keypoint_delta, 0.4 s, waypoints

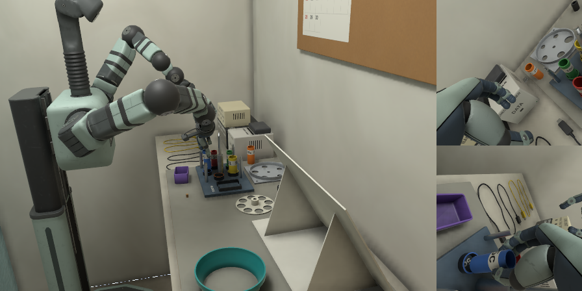R -65 508 1292, 20 98 7, -31 0 95, 18, tips 11 24 105, 20 55 106, 5 54 105, -9 36 47. L -75 424 1440, 1 100 0, -98 1 -18, 44, tips 12 -11 104, 20 -67 105, 5 -68 105, -8 -34 56. Base. Camera 620, -2 35 94, 100 5 0

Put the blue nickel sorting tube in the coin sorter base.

R502502499491502515500502487t503518495i498489497m500493497r500500500 L500500500504500501496500499t500500500i500500500m500500500r500500500
